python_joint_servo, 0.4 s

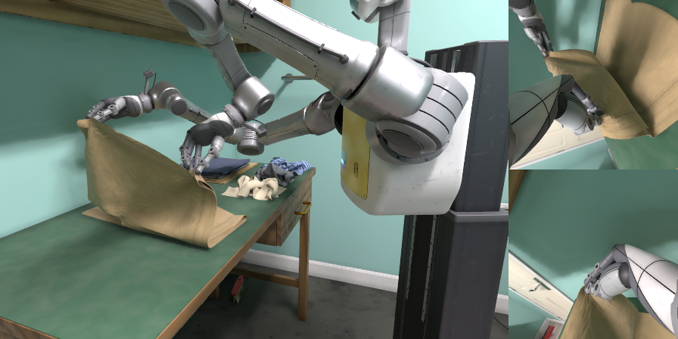R joints 50 49 -26 101 50 -47 97, 802 -189 1085, 34 87 -35, 93 -37 0, 0, tips 17 40 135, 26 53 135, 9 56 136, -11 51 131. L joints 121 23 -93 110 -109 95 -113, 495 -25 976, 29 64 -71, -89 46 6, 0, tips 17 -39 134, 26 -52 135, 8 -52 136, -11 -52 132. Torso joints 608. Base. Camera 343 752 1171, 1 -97 -25, -100 -1 -1
right.servo_j([0.879, 0.849, -0.456, 1.761, 0.866, -0.818, 1.695])
right.gripper.move(0.000)
right.move_thumb(0.017, 0.040, 0.135)
right.move_index(0.026, 0.053, 0.135)
right.move_middle(0.009, 0.056, 0.136)
right.move_ring(-0.011, 0.051, 0.131)
left.servo_j([2.105, 0.396, -1.615, 1.919, -1.901, 1.660, -1.971])
left.gripper.move(0.000)
left.move_thumb(0.017, -0.039, 0.134)
left.move_index(0.026, -0.052, 0.135)
left.move_middle(0.008, -0.052, 0.136)
left.move_ring(-0.011, -0.052, 0.132)
torso.move(0.608)
base.move(0.000, 0.000, 0.000)

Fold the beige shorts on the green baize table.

right.servo_j([1.000, 0.749, -0.534, 1.666, 0.800, -0.882, 1.712])
right.move_thumb(0.023, 0.088, 0.108)
right.move_index(0.018, 0.028, 0.121)
right.move_middle(0.006, 0.042, 0.128)
left.servo_j([2.076, 0.534, -1.629, 1.973, -1.918, 1.618, -1.979])
left.move_thumb(0.023, -0.081, 0.111)
left.move_index(0.018, -0.028, 0.122)
left.move_middle(0.005, -0.038, 0.128)
torso.move(0.609)
